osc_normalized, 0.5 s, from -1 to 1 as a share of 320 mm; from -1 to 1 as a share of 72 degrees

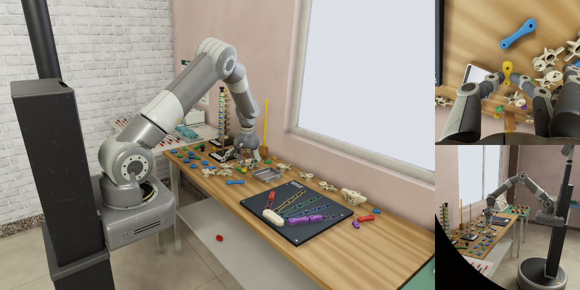R 667 206 70, 9 7 -99, -38 92 3, 8, tips 0 -18 176, 30 113 166, 0 14 178, -30 113 166. Base. Camera -127 -684 644, 53 76 -37, 82 -58 0

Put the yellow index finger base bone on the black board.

[0.044, -0.421, -0.001, -0.001, 0.005, -0.087, 1.00, 0.000, 0.000, 0.000, 0.000, 0.000, 0.000, 0.000, 0.000, 0.000, 0.000, 0.000, 0.000, 0.000, 0.000, 0.000]
